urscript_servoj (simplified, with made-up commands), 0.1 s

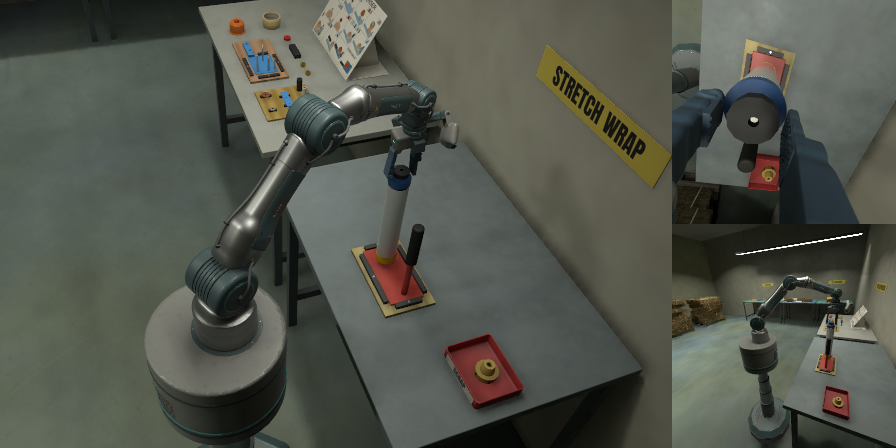R joints -7 38 73 -2 65 118, 697 77 410, 9 -3 -100, 94 -33 9, 59. Torso joints 478. Base. Camera -344 -797 1551, 46 52 -72, 79 -61 6
servoj([-0.1294, 0.6592, 1.2688, -0.0415, 1.1261, 2.0565])
rq_move(87)
set_torso([0.478])
set_base([0.000, 0.000, 0.0000])

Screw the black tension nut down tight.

servoj([-0.1332, 0.6589, 1.2674, 0.0132, 1.1192, 1.4902])
set_base([0.000, 0.000, -0.0001])
